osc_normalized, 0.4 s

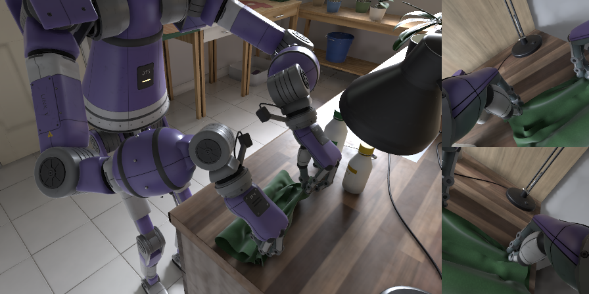R 549 -99 194, 2 8 -100, 100 2 2, 0, tips 15 39 125, 24 49 125, 5 50 125, -10 43 56. L 540 64 224, 0 -7 -100, -100 -2 0, 0, tips 15 -37 125, 24 -48 125, 6 -49 126, -10 -43 56. Base. Camera 730 -407 675, -56 58 -59, 71 70 0

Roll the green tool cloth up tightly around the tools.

[-0.002, 0.001, 0.027, -0.005, 0.005, 0.000, 1.00, 0.000, 0.000, 0.000, 0.000, 0.000, 0.000, 0.000, 0.000, 0.000, 0.000, 0.000, 0.000, 0.000, 0.000, 0.000, 0.000, 0.000, 0.000, 0.99, 0.000, 0.000, 0.000, 0.000, 0.000, 0.000, 0.000, 0.000, 0.000, 0.000, 0.000, 0.000, 0.000, 0.000, 0.000]
